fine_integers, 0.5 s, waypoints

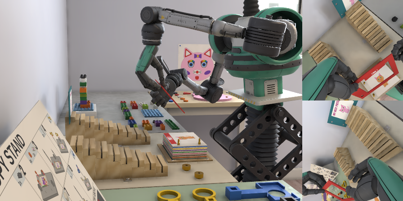R 412 75 198, 10 99 9, 75 -2 -67, 15, tips 15 32 124, 21 61 126, 4 62 126, -12 62 122, -28 64 109. L 447 227 242, -59 -3 -81, -81 13 58, 0, tips 15 -38 124, 20 -52 126, 4 -52 124, -13 -50 122, -28 -50 109. Base. Camera 664 1334 391, -17 -97 -17, -99 17 1
41225,7493,19808,-14294,-5508,-7587,1525,1486,3153,12407,2109,6137,12572,415,6220,12569,-1244,6202,12180,-2766,6419,10934,44709,22693,24223,17209,-19512,-5225,0,1480,-3815,12393,2046,-5179,12571,379,-5205,12399,-1260,-4993,12157,-2775,-4997,10930,0,0,0

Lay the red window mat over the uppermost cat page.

40824,8301,20525,-14257,-5490,-7871,1502,1467,3154,12453,2107,6113,12523,415,6120,12569,-1244,6150,12165,-2775,6357,10931,44713,22707,24221,17211,-19518,-5193,4,1568,-5083,11933,2062,-4256,12199,434,-5148,12367,-1255,-4798,12090,-2768,-4994,10930,5,-2,-1
